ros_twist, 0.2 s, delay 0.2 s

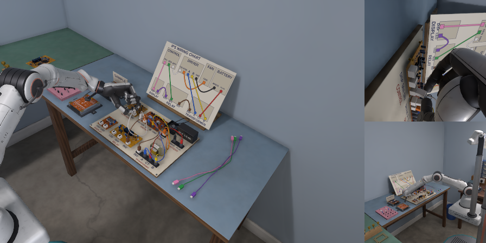R 792 155 870, 4 -86 -51, 100 3 4, 3, tips 20 50 152, 25 84 156, 9 64 89, -14 61 80, -32 60 72. Base. Camera 114 -591 1719, 62 42 -66, 63 -77 11

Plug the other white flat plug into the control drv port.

twist: {linear: {x: 0.002, y: -0.001, z: 0.015}, angular: {x: -0.01, y: 0.02, z: -0.01}}
gripper: {position: 0.005}
thumb: {thumb_x: 0.005, thumb_y: -0.005, thumb_z: 0.005}
index: {index_x: 0.000, index_y: 0.004, index_z: 0.005}
middle: {middle_x: 0.000, middle_y: -0.002, middle_z: 0.021}
ring: {ring_x: -0.004, ring_y: -0.003, ring_z: 0.014}
little: {little_x: 0.000, little_y: 0.002, little_z: 0.018}
cmd_vel: {linear: {x: 0.000, y: 0.000}, angular: {z: 0.00}}
